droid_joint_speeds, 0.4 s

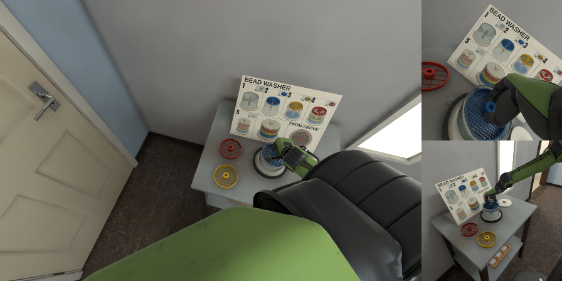R joints -26 37 91 -38 61, 319 -440 100, 2 -1 -100, 81 -59 2, 20, tips 15 27 124, 24 63 125, 5 63 125, -10 43 56. Torso joints 909. Base. Camera 109 -28 886, 44 -20 -88, -42 -91 0

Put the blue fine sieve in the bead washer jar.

[0.20, -0.20, -0.44, 0.26, -0.19, 0.94, 0.000, 0.000, 0.000, 0.000, 0.000, 0.000, 0.000, 0.000, 0.000, 0.000, 0.000, 0.000, 0.000, 0.000, 0.000, 0.000]
